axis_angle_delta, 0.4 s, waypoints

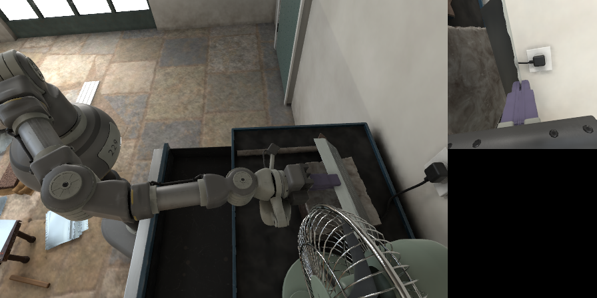R 804 -217 1105, 98 12 -18, 18 2 98, 1. Camera 594 -489 1647, -7 57 -82, 100 1 -8

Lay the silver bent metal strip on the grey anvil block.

position: -1.0 -0.3 -3.9; rotation: -0.01 -0.22 -0.97 0.4; gripper: 1.6
